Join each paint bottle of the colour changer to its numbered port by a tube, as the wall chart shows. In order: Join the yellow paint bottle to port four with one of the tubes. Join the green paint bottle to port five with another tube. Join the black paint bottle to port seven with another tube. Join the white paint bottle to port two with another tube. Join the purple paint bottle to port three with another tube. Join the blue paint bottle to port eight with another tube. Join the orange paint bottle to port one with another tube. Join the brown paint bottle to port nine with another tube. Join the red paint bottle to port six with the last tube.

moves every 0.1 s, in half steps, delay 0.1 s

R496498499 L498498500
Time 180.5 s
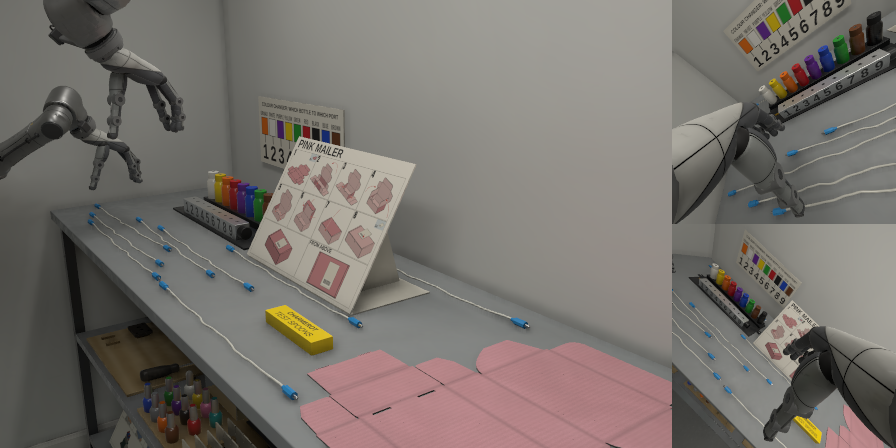C516 R414541558500600500569500572104t509490633i525612635m507613635r489613631e384464457 L358593683500600500431500428104t509510633i525388635m506387635r489387631e262585665

Le513514482
Le527534453
Le539546435
Le546544428
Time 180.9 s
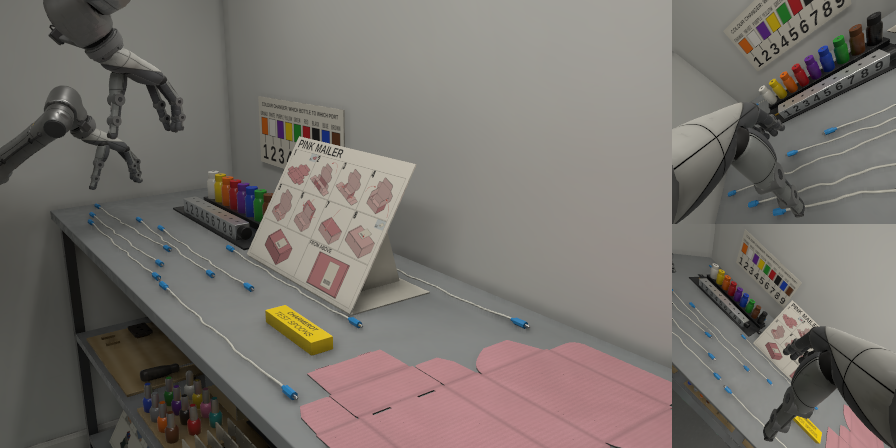C516 R413541558500600500569500572104t509490633i525612635m507613635r489613631e384464457 L358593683500600500431500428104t509510633i525388635m506387635r489387631e267591657

Le549538424
Le551530422
Le551524426
L496500499e535514452
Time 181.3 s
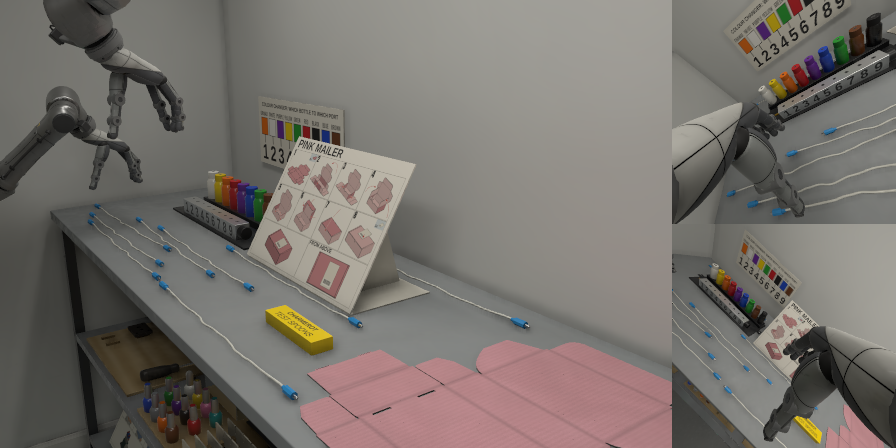C516 R413541558500600500569500572104t509490633i525612635m507613635r489613631e385464457 L358593683500600499431500428104t509510633i525388635m506387635r489387631e277598641

hold
hold
hold
hold
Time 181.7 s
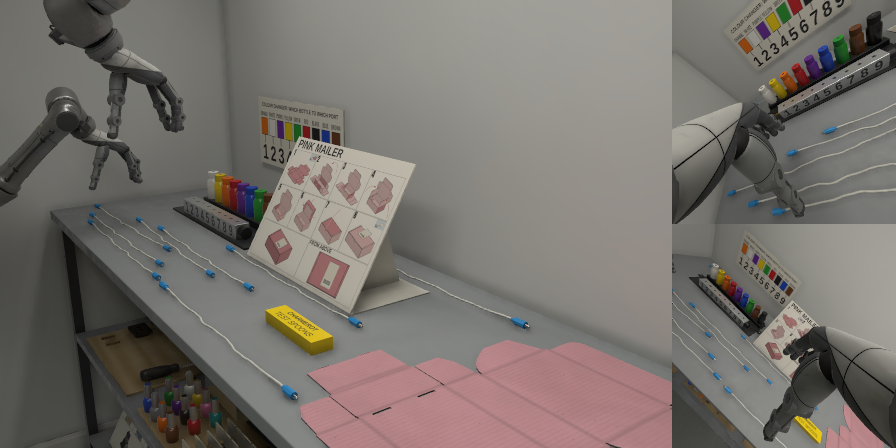C516 R413541558500600500569500572104t509490633i525612635m507613635r489613631e384465457 L358594683500600500431500428104t509510633i525388635m506387635r489387631e279599638

B501500499
B507503496
B517508490
B528514483
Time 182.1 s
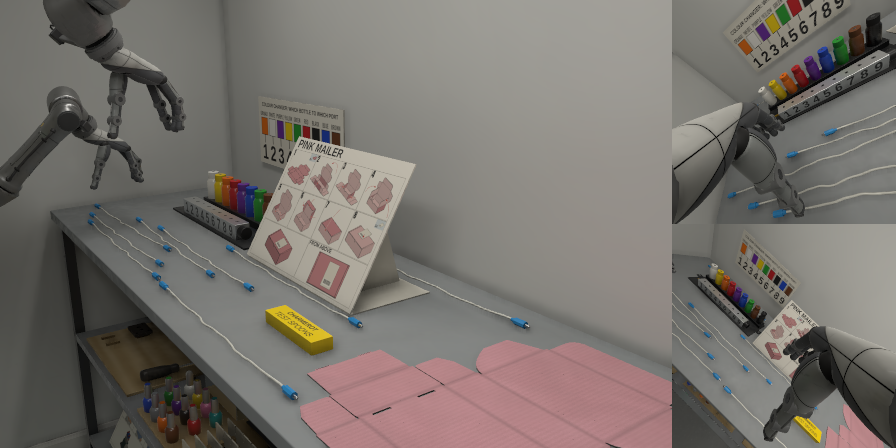C516 R414541558500600500570500571104t509490633i525612635m507613635r489613631e385465459 L360593684500600500430500429104t509510633i525388635m506387635r489387631e281599642

B539518476
B547522471
B552524468
R498498498 B554525467
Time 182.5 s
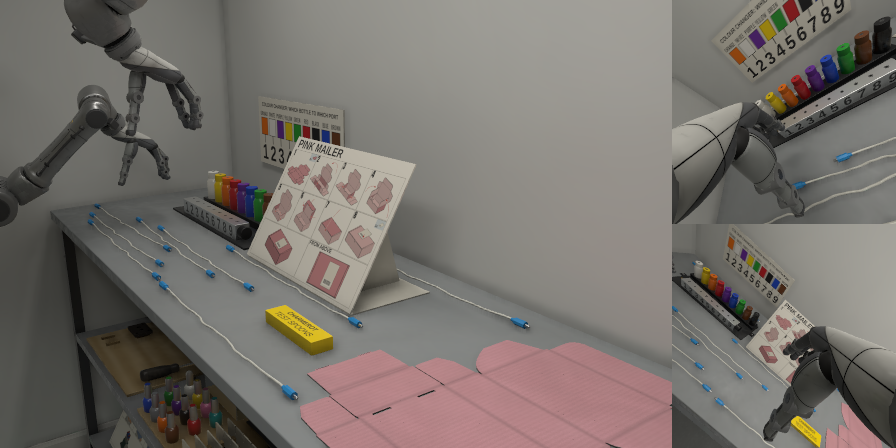C516 R423541568500600500575500566104t509490633i525612635m507613635r489613631e385465470 L379594697500600500425500434104t509510633i525388635m506387635r489387631e296599660

B554524467
B551523469
B546521472
B537517477
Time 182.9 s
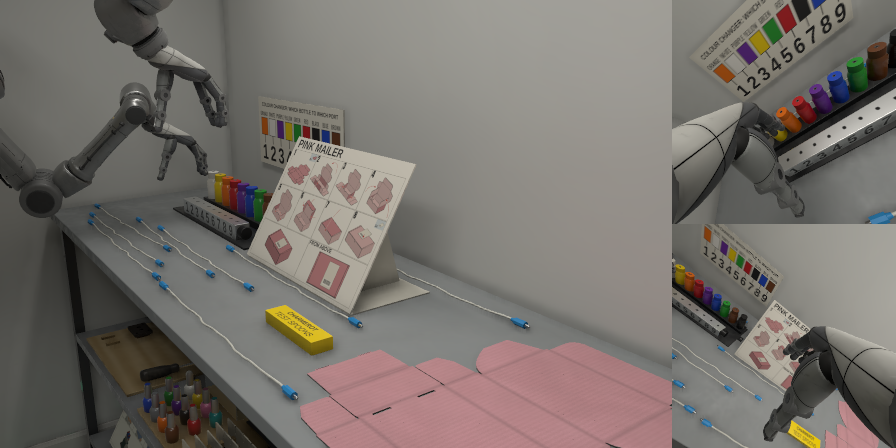C516 R433541576500600500581500558104t509490633i525612635m507613635r489613631e385464482 L401594709500600500419500442104t509510633i525388635m506387635r489387631e315599680

B527513484
B516508491
hold
hold
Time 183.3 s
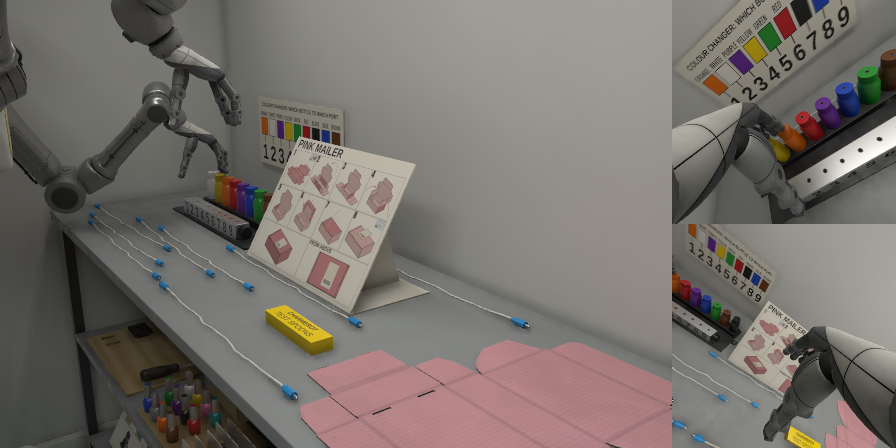C516 R436541579500600500583500556104t509490633i525612635m507613635r489613631e385464487 L409594713500600500417500444104t509510633i525388635m506387635r489387631e322599687

hold
hold
hold
hold
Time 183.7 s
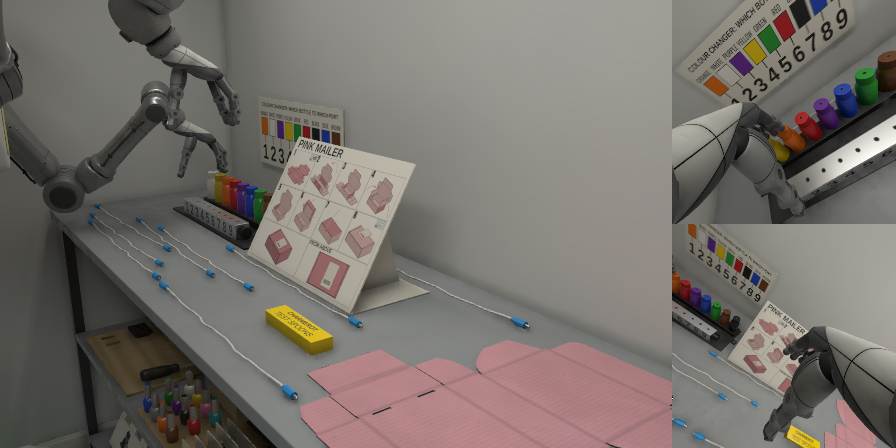C516 R436541578500600500583500556104t509490633i525612635m507613635r489613631e386465487 L409594713500600500417500444104t509510633i525388635m506387635r489387631e322599687

hold
hold
hold
hold
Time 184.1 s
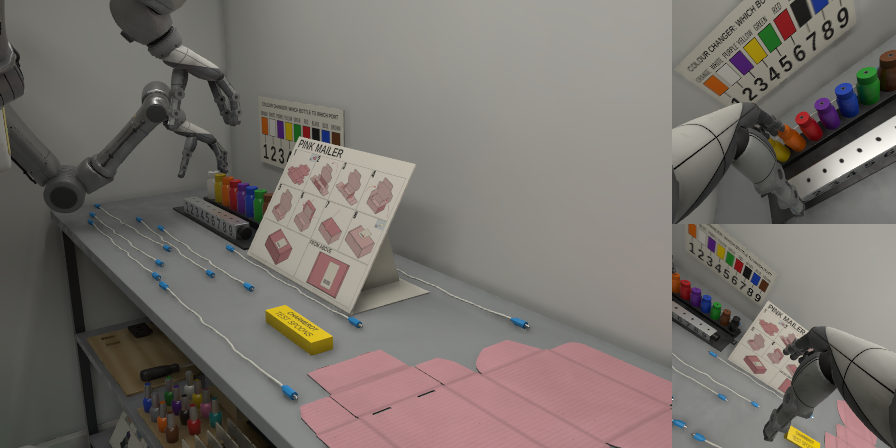C516 R436541579500600500583500556104t509490633i525612635m507613635r489613631e386464487 L408593713500600500417500444104t509510633i525388635m506387635r489387631e322599687

hold
Li499500500m500505500r500501500
Li496500500m499530495r499519501
Li494500500m499557473r499551488
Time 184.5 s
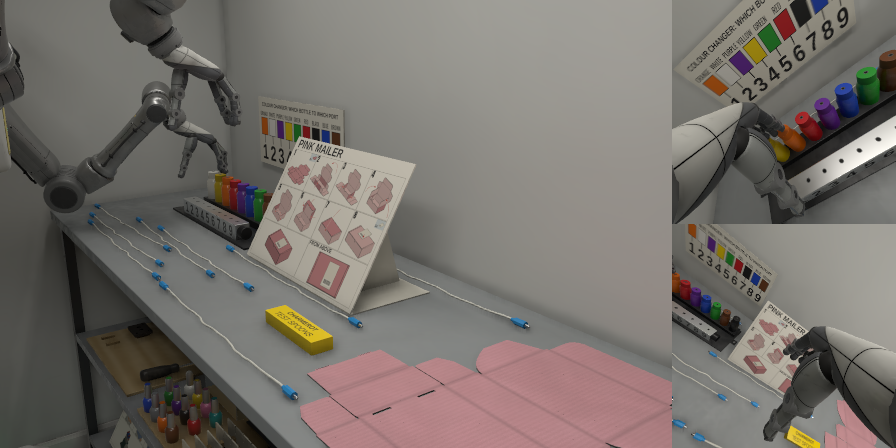C516 R436541579500600500583500556104t509490633i525612635m507613635r489613631e386464487 L409594713500600500417500444101t509510633i523387635m506399635r488393632e322599687

Li493500500m500554455r500565456
Lm501529454r501545447
Lm501509473r502516461
Lm501501490r501502484
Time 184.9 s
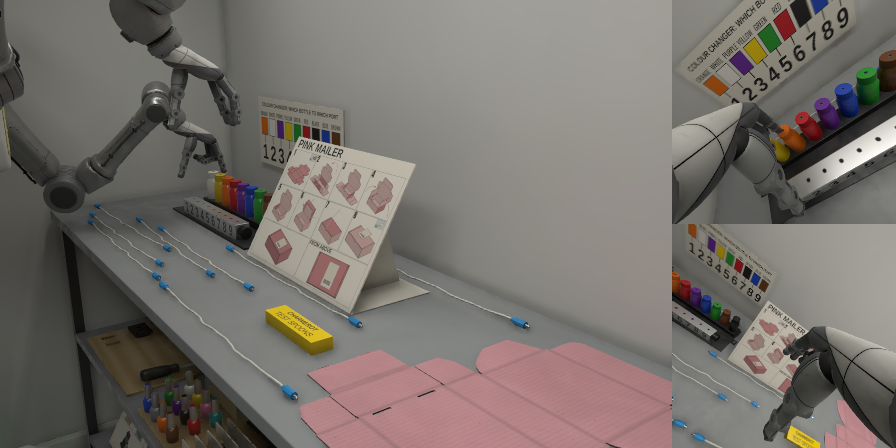C516 R436541579500600500583500556104t509490633i525612635m507613635r489613631e386464487 L409594713500600500417500444074t509510633i517388634m506452583r489458580e322599687

Lm500501497r501500493
Lm500500499r500499495
hold
hold
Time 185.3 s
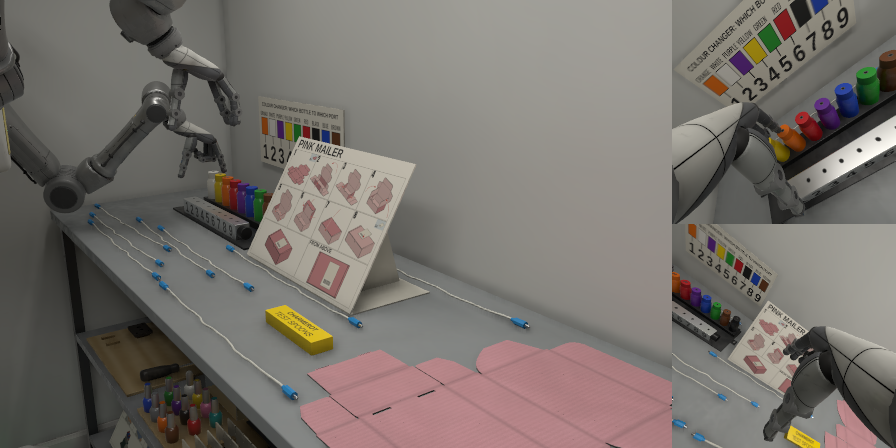C516 R436541579500600500583500556104t509490633i525612635m507613635r489613631e386464487 L409594713500600500417500444074t509510633i516388634m507453580r489457571e322599687

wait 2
Ri498500500m499490500r500496501
Ri495500500m498463491r499475498
Ri493500500m499442467r499439478
Ri494500499m501451451r501439450
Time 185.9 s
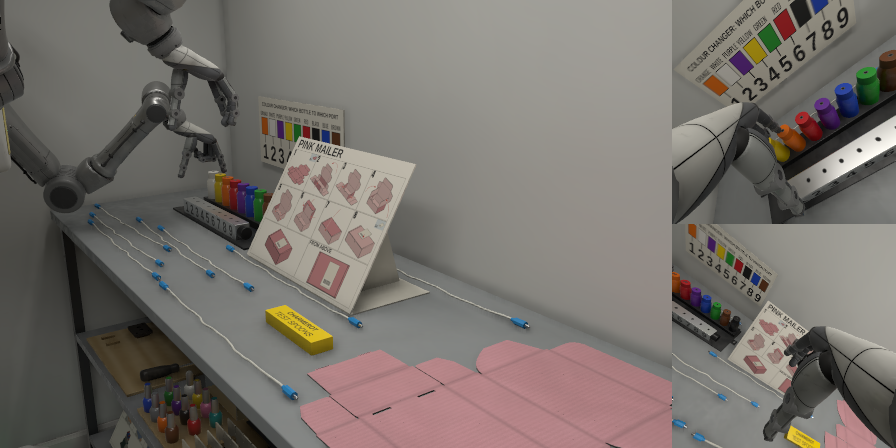C516 R436541579500600500583500556086t509490633i520612635m505571623r487579627e386464487 L409594713500600500417500444074t509510633i516388634m507453580r489457571e322599687

Rr502465446
Rr502492466
hold
Rm500500495r500500496
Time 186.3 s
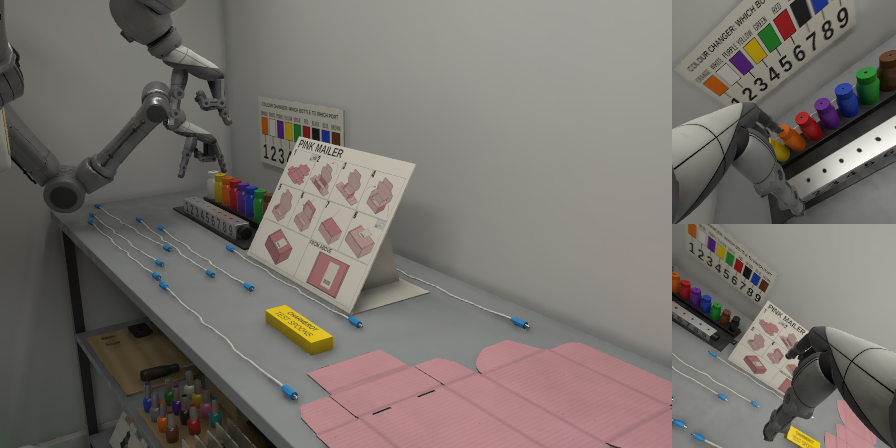C516 R436541579500600500583500556072t509490633i517608636m506547585r489544573e386464487 L409594713500600500417500444074t509510633i516388634m507453580r489457571e322599687

hold
hold
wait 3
R498498500
R500500500502502500500e511516495
